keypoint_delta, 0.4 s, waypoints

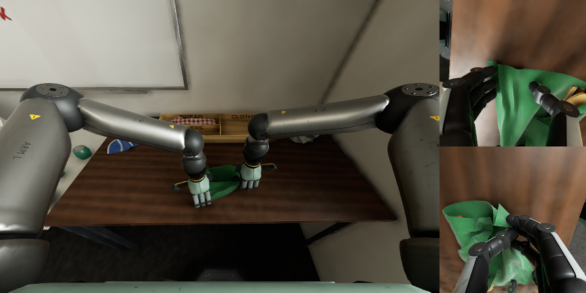R 116 568 326, 0 100 -1, 7 -1 -100, 0, tips 0 -2 143, 23 -1 144, 0 13 148, -23 0 143. L -81 598 290, 0 100 0, -30 0 95, 52, tips 0 36 145, 23 -34 146, 0 -34 146, -23 -34 146. Base. Head 0 46. Camera 616, 0 72 69, 100 0 0

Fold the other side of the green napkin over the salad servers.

R500500500t500511494i500500500m500485495r500500500 L499504502506500482495500519t500485496i500507499m500507499r500507499 B500500500
